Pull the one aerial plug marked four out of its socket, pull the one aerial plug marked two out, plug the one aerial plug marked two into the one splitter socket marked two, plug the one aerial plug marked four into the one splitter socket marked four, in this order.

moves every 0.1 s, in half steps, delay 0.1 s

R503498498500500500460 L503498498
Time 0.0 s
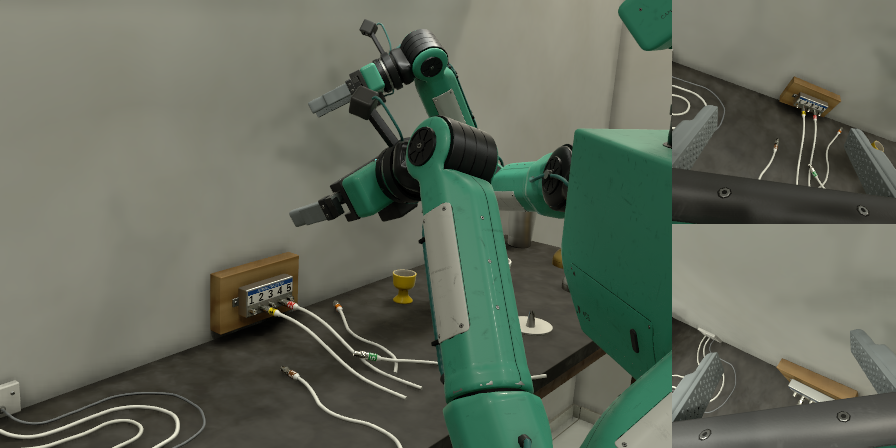C516 R492550609412548498507518598110e583592655 L499561490447539575569468565110e542607386

R502504496499502498460
R501514492499504496460
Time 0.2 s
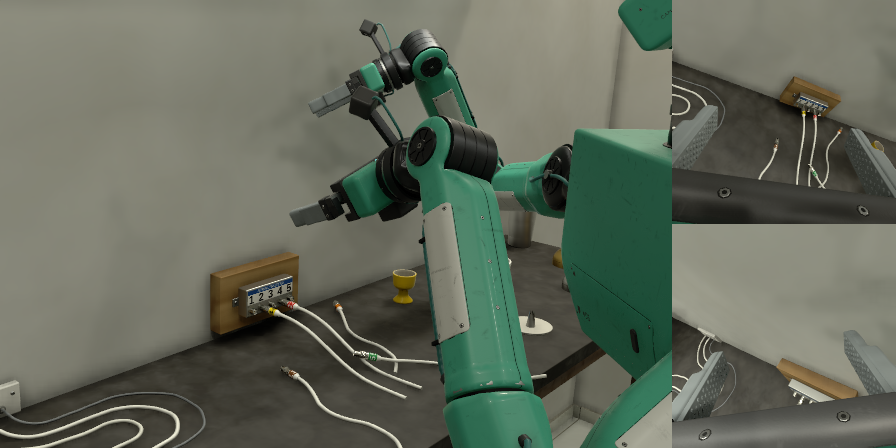C516 R492550609413548498508519598078e583592655 L499561490447539575569468565110e542607386

R498532481500510490460
R498552471499516483460
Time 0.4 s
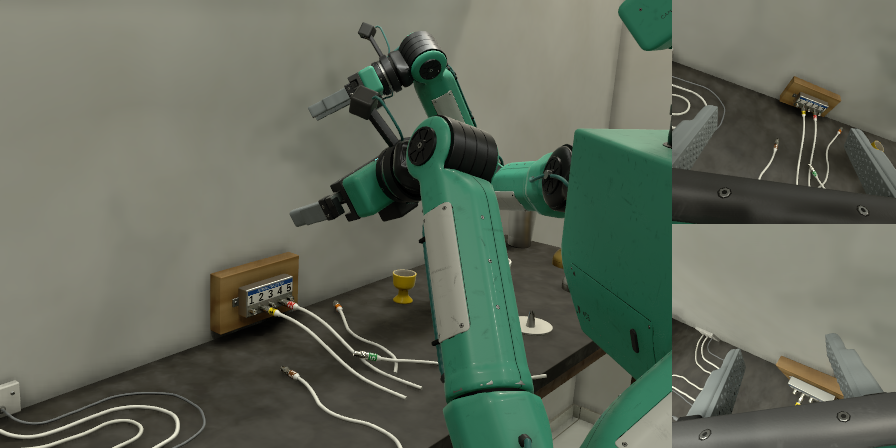C516 R492554607414551500512518598049e584590656 L499561490447539575569468565110e542607386

R495568464497520477500
R494578459496522475500
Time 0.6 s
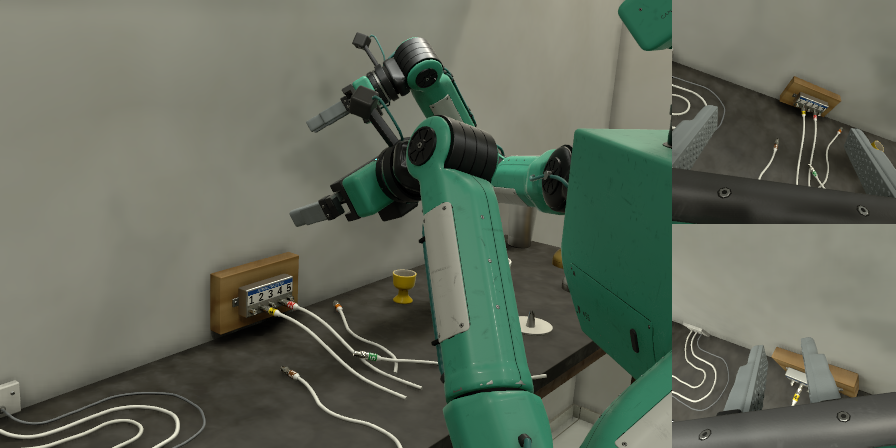C516 R491559605418557505518518597030e584587657 L499561490447539575569468565110e542607386

R496582458495524474500
R497582460497524472500e508302494
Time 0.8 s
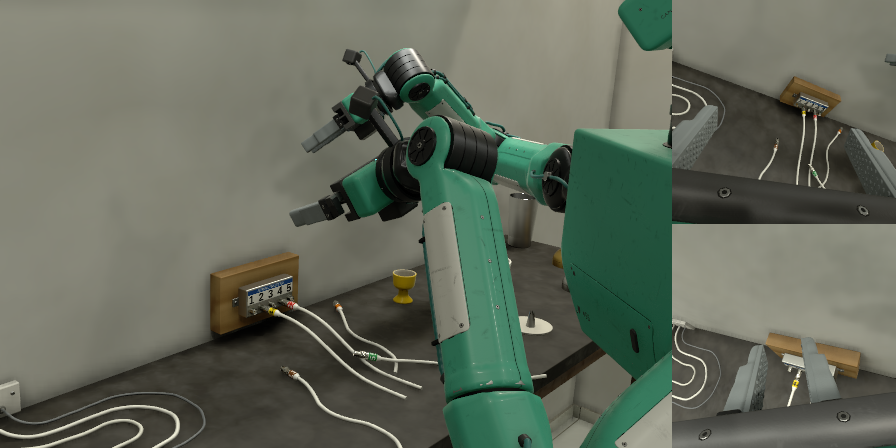C516 R490571599426566512531517594030e586567659 L499561490447539575569468565110e542607386

R498580458497524472500
R496582455495524474500
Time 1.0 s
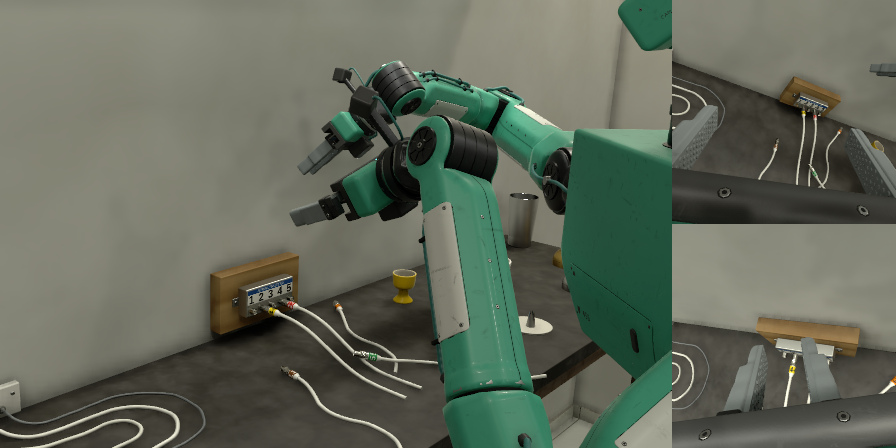C516 R490580595435574518541514590030e585544656 L499561490447539575569469565110e542607386

R494586456495522474500
R491592459494522472500
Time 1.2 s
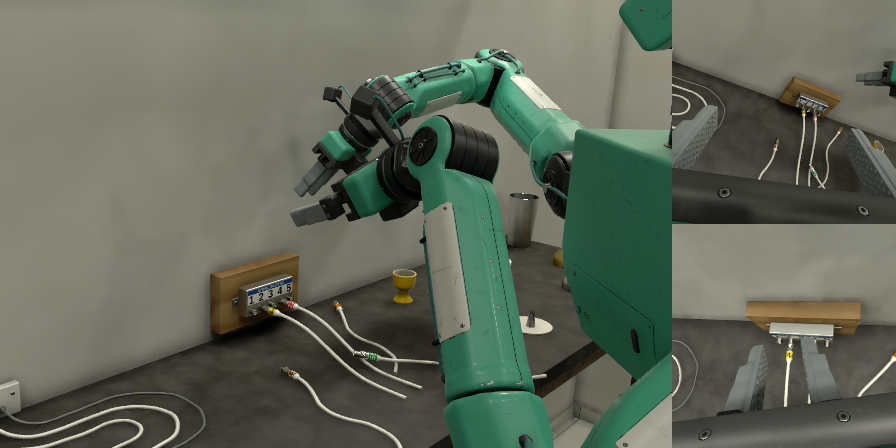C516 R489587592442578522548512587030e582536653 L499561489447539575569468565110e542607386

R489594463495522474500
R487598470496520475500e397470438
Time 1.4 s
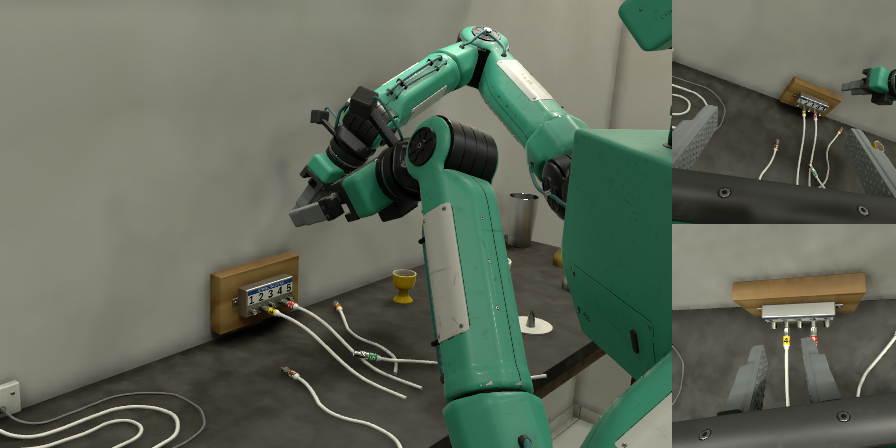C516 R488600587455585526558506581030e567522642 L499561490447539575569468565110e542607386

R484596482497516482500
R482596493498512487500
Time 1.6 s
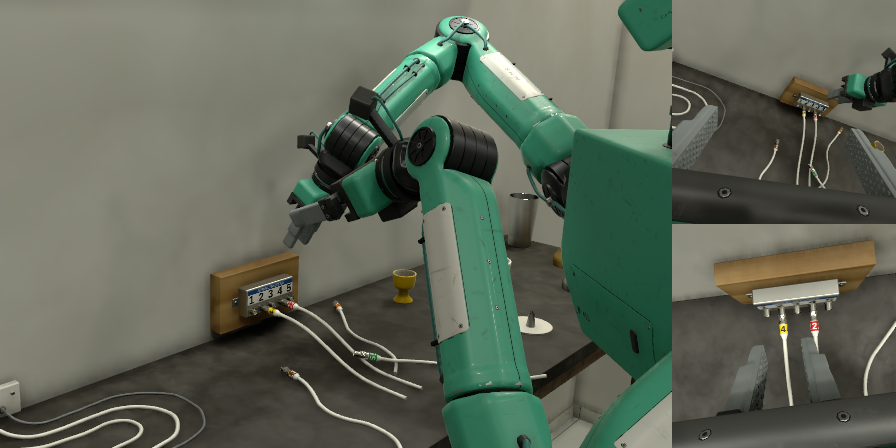C516 R486608585462588527563503578030e562521639 L499561489447539575569468565110e542607386

R481588502498508491500
R480576507498504494500
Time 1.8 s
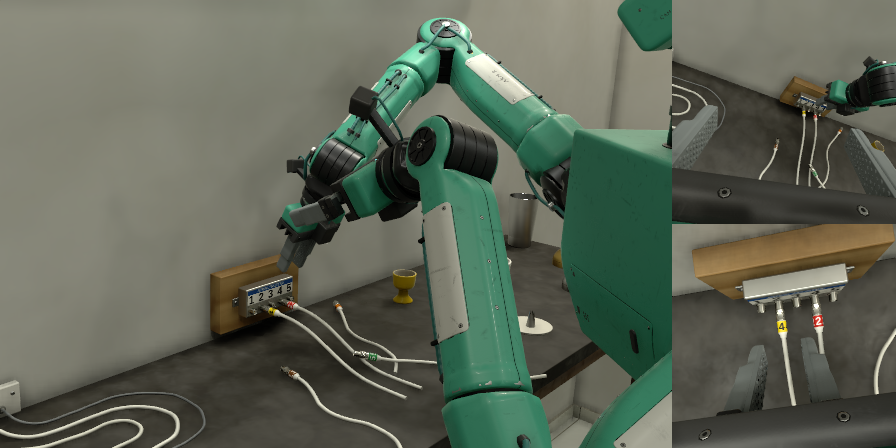C516 R484619584467590528566501575030e553522634 L499561490447539575569468565110e542607386

R484556509
R492536509
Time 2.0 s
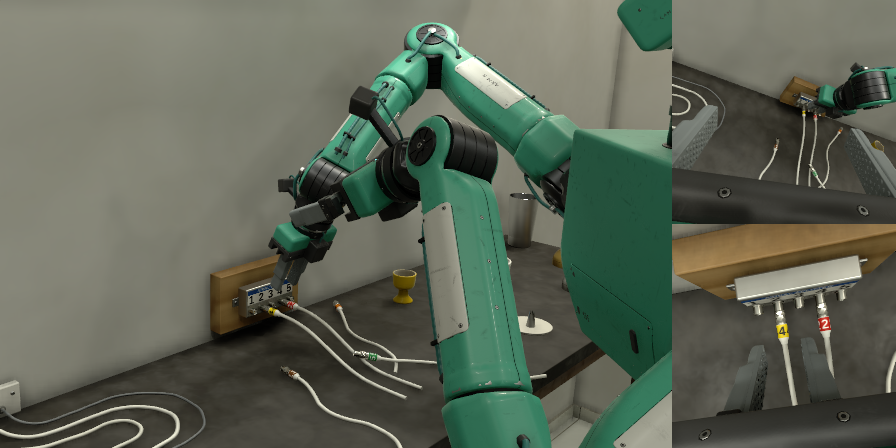C516 R481627585469591528567500574030e548525632 L499561489447539575569468565110e542607386

R496516505
hold
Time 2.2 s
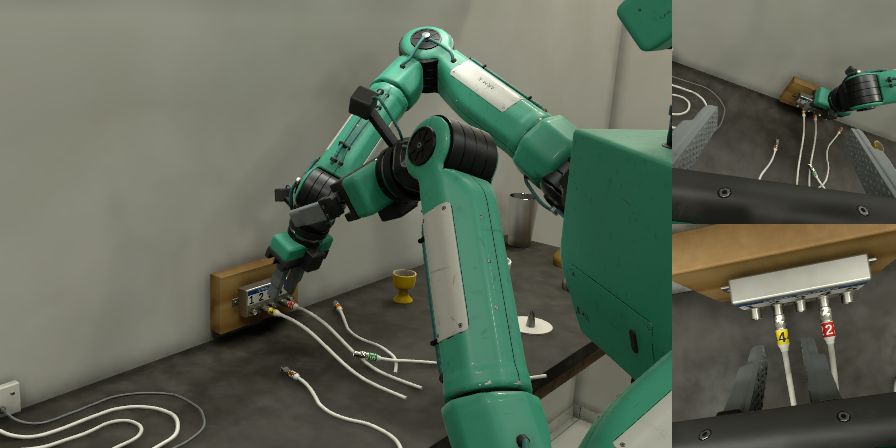C516 R480630587469591528567500574030e546527631 L499561490447539575569468565110e542607386

R502498499
hold
hold
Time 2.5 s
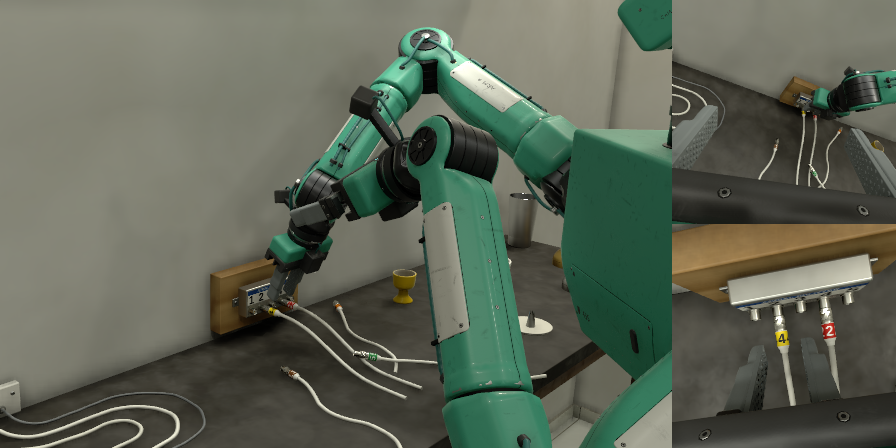C516 R480630587469591528567500574030e546527631 L499561490447539575569468565110e542607386

hold
hold
R503494498
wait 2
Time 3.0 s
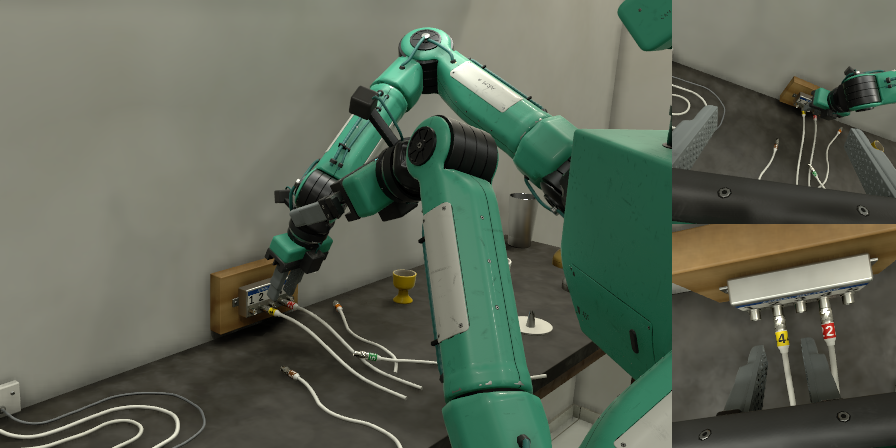C516 R480630586469591528567500574030e546527631 L499561490447539575569468565110e542607386

hold
R500504500
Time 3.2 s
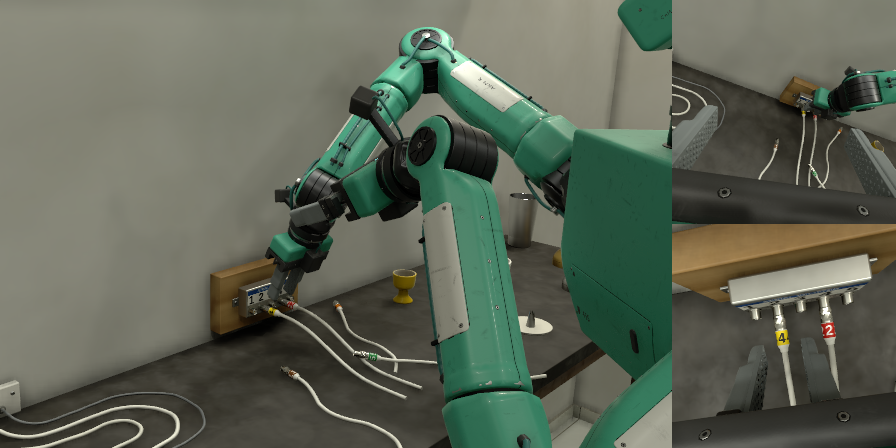C516 R481630586469591528567500574030e546527631 L499561490447539575569468565110e542607386

R497510502
R494522505
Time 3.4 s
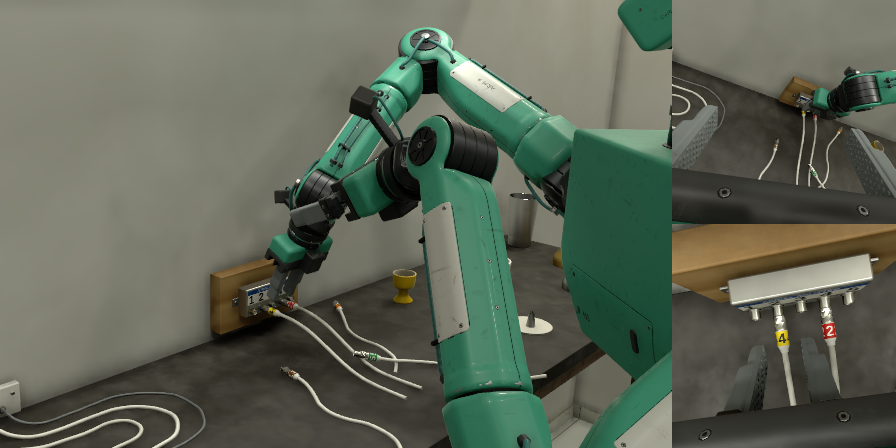C516 R480631587469591528567500574030e545527631 L499561490447539575569468565110e542607386

R490530507
R490530507
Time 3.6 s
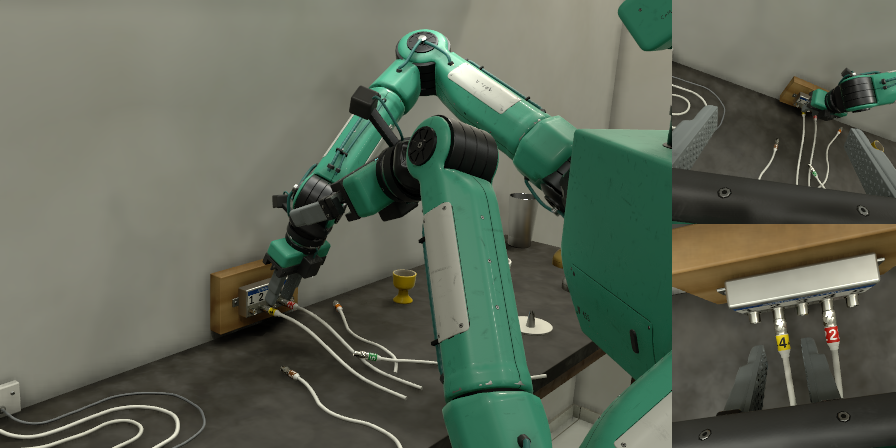C516 R479635588469591528567500574030e543529630 L499561490447539575569468565110e542607386

R494524505e486518498
R495516504
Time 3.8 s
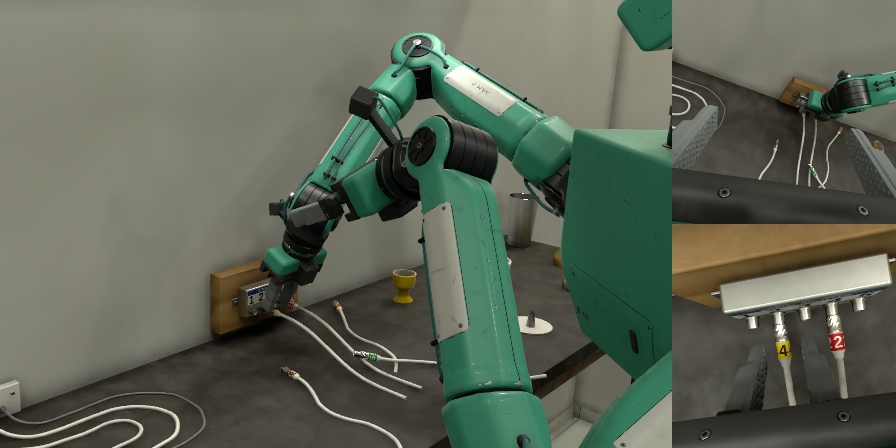C516 R478637588469591528567500574030e542530630 L499561490447539575569468565110e542607386

R498512504
R498504501
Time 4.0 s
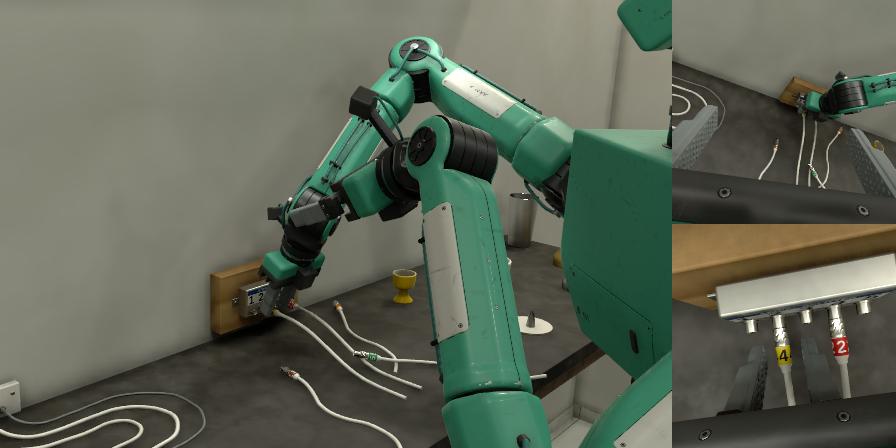C516 R477639589469591528567500574030e542531630 L499561490447539575569468565110e542607386

R502500499
hold
